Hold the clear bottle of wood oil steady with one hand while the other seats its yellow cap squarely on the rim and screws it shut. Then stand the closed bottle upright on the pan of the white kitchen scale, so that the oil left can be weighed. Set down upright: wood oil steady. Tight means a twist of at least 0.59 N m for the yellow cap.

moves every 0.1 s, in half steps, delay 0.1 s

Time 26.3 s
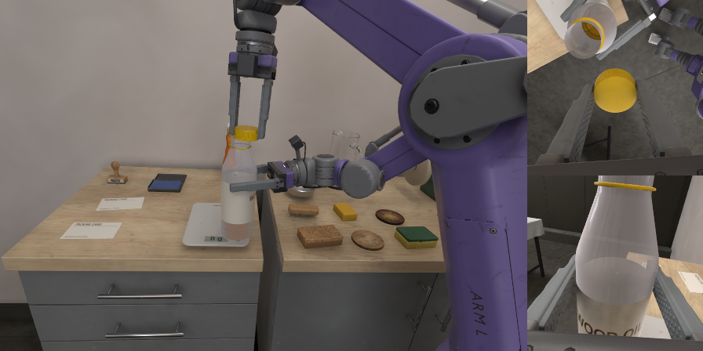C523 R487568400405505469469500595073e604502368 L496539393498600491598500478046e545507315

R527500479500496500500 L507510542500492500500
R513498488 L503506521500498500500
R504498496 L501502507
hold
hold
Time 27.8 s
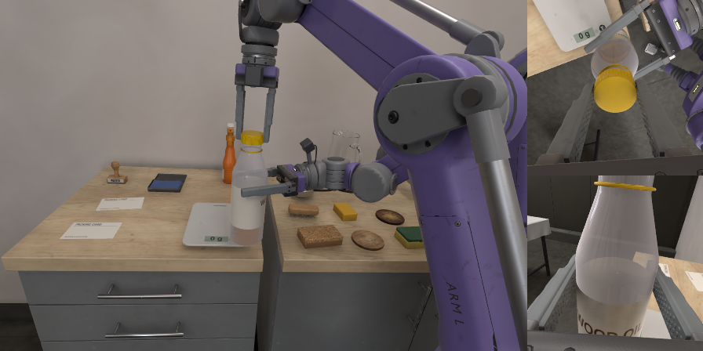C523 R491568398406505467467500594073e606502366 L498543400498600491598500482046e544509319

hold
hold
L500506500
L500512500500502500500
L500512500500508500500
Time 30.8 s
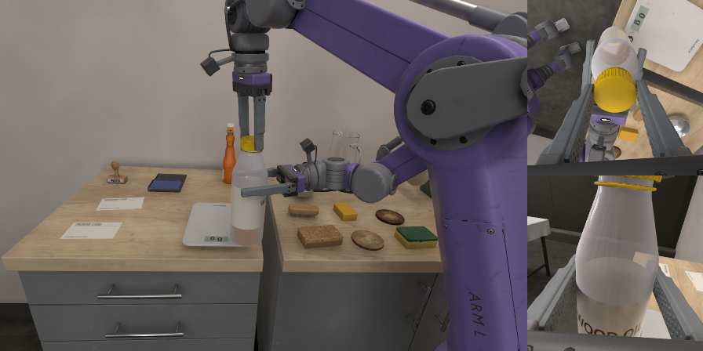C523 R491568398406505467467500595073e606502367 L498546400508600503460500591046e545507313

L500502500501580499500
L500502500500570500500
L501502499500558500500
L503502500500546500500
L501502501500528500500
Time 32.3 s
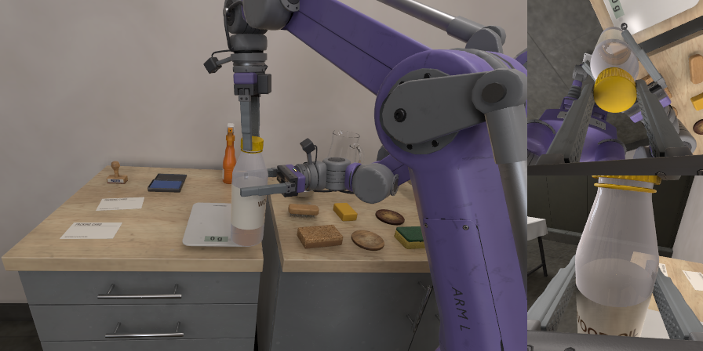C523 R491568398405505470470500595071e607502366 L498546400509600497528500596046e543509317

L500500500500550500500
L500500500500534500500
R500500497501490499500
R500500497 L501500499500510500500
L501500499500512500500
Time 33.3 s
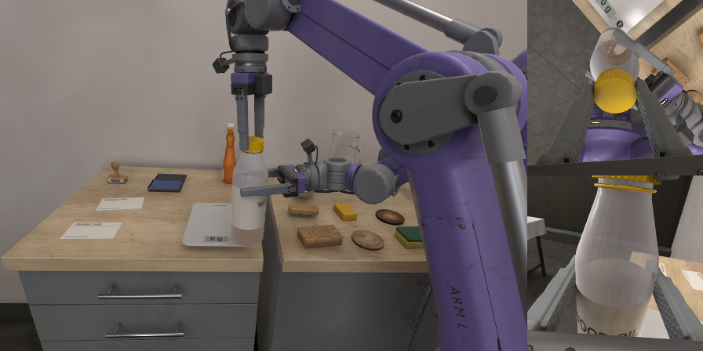C523 R491568398405505470470499595071e607501366 L498547400508600496551500586046e543509318

hold
hold
hold
L499496499
R500498500501502501500 L500478497
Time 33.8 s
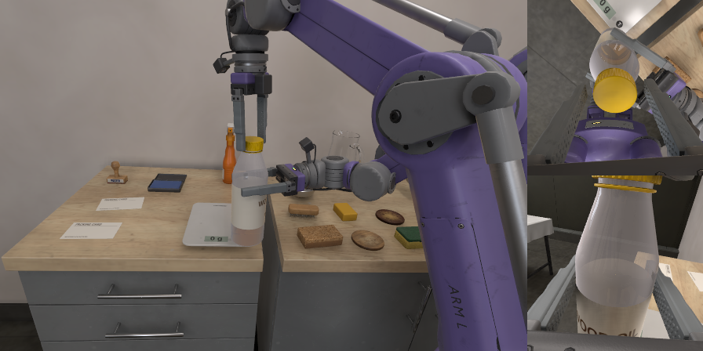C523 R491568398406506466466500594071e606502367 L498546400508600495554500584066e543509318

L499458493
R500500500500502500500 L499450469
R499500501 L496454442
R489498515 L495466419
R478500536 L494478406
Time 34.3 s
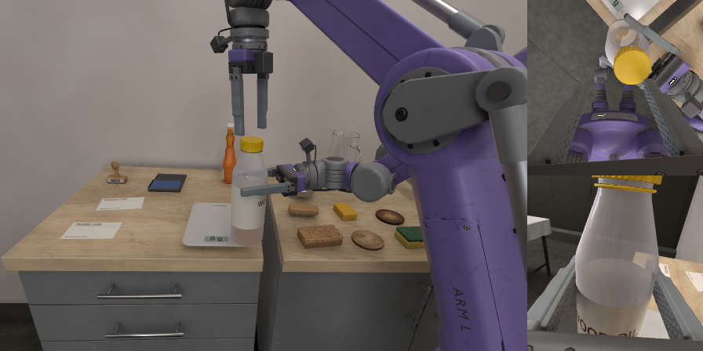C523 R490568398406505467467500594071e606502367 L497536391507600495554500584066e543508316

R464500556 L494486409
R456500568500502500500 L494486417
R452502575 L495488435
R451500578 L497492452
R453500577 L499496474
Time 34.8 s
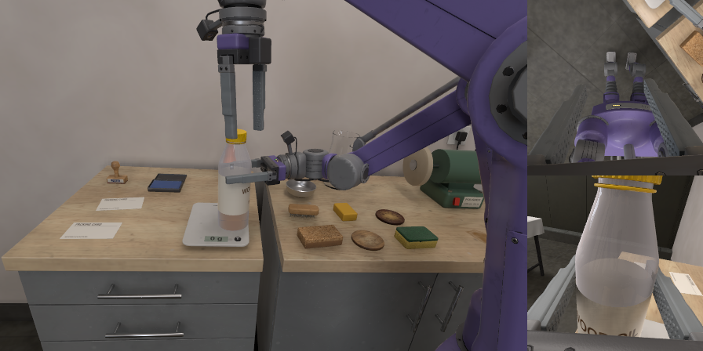C523 R478569417406505467467500594071e595508379 L496532369508600496554499584066e552501298

R455504572
R463514557
R474522539
R486524523
R494522511
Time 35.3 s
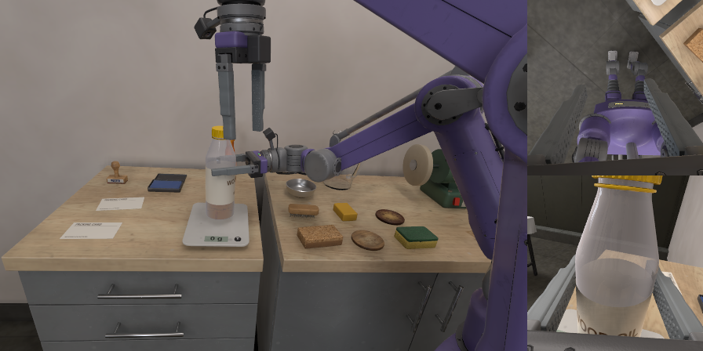C523 R469573431406505467467500595071e587516388 L495532368508600495554500584066e553501297

R498518504
R500514500
R500508500
R500504500
hold
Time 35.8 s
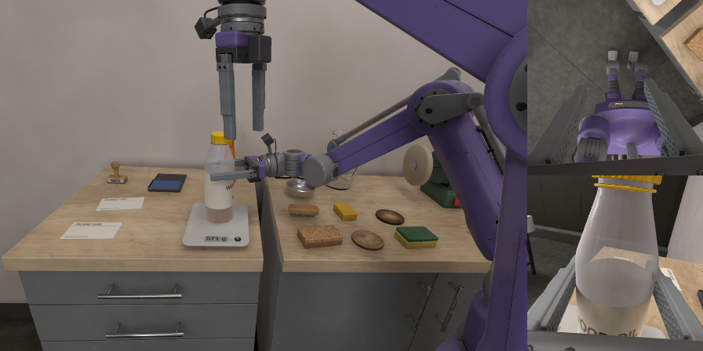C523 R469576432406505468468500595071e586518390 L496531368507600495554500584066e553501297

hold
R500504500500500500510
hold
hold
hold
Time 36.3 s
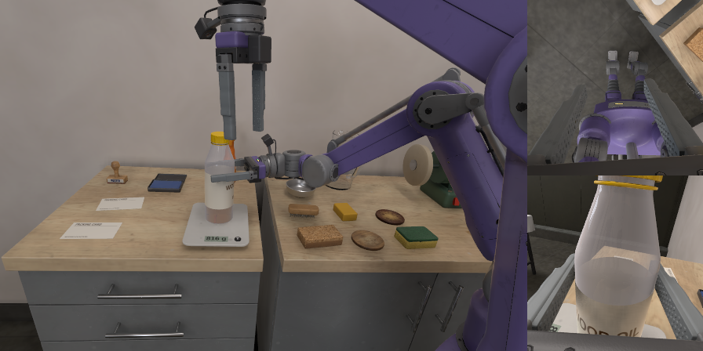C523 R469576432406505468468500595080e586518390 L496532368508600495554500584066e553501297

R503492500
R506476500
R511462504
R519454507
R539458514
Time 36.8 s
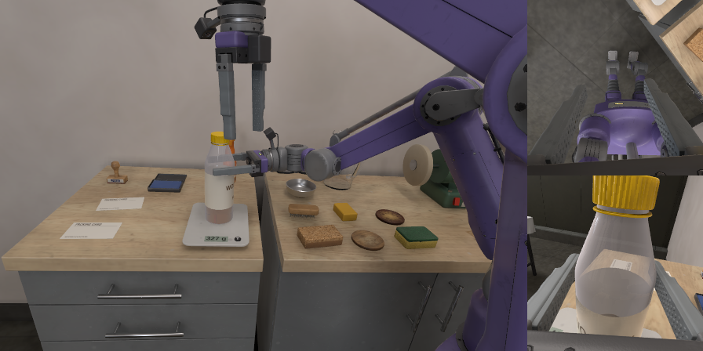C523 R471569432405505468468500595080e589515387 L495531368508600495554500584066e553501297

R564470521
R581480527500500500500
R582484529
R569488524
R551492519
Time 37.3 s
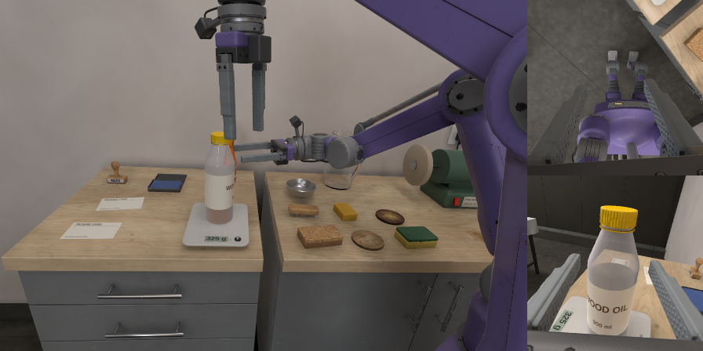C523 R491563439405505468468500595080e598510385 L496531368508600495554500584066e553501297

R532496512
hold
hold
hold
R500500500
hold
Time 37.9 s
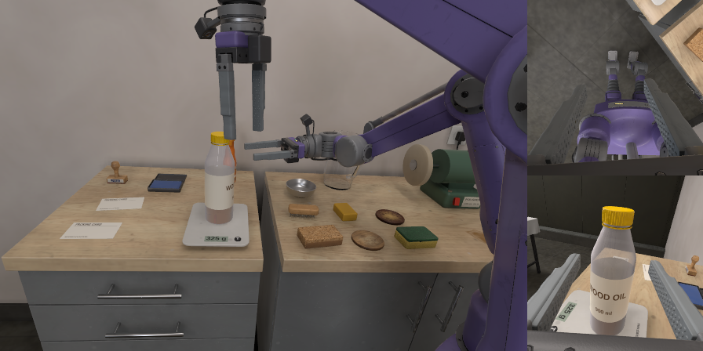C523 R495563440406505468468500595080e599509384 L496531368507600495554500584066e553501297

hold
hold
hold
hold
hold
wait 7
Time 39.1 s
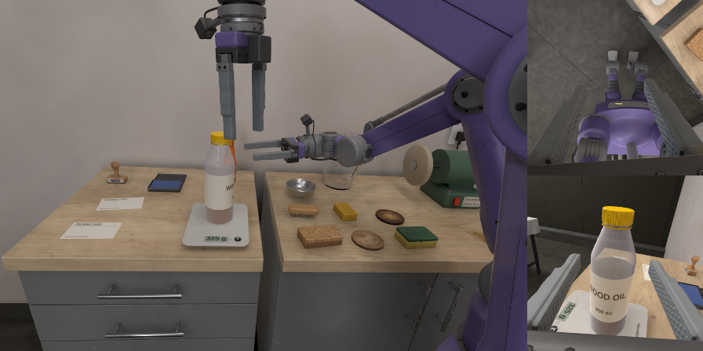C523 R495563440406505468468500595080e599509384 L496531368507600495554500584066e553501297

done
